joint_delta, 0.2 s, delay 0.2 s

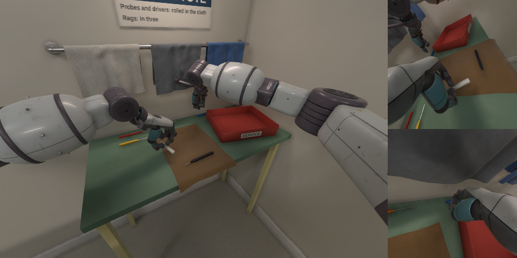R joints 124 38 -81 77 56 -86 72, 956 -265 75, -7 5 -100, 83 -55 -9, 0, tips 44 95 117, 40 136 150, 7 50 80. L joints 119 35 -82 104 77 -59 13, 751 -47 49, 1 0 -100, -54 84 -1, 0, tips 24 -43 133, 28 -69 136, 9 -55 81. Torso joints 269. Base. Head -17 33. Camera 266 -26 438, 80 -25 -54, -29 -96 0

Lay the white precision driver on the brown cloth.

Rt501500501i500499500m500500500 L507477492541377449727501t501496499i501504498m500500500 B500500500
